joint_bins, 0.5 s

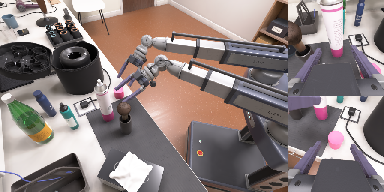R joints -1 115 130 44 -68 -69, 783 -4 849, 37 65 -66, 87 -49 0, 80. L joints -17 84 84 -60 -63 76, 750 143 900, 66 60 -44, 67 -74 0, 80. Torso joints 517. Camera 548 601 1474, 13 -63 -76, -97 -23 2

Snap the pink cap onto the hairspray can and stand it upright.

128 128 128 129 128 128 255 128 128 128 129 128 128 255 121
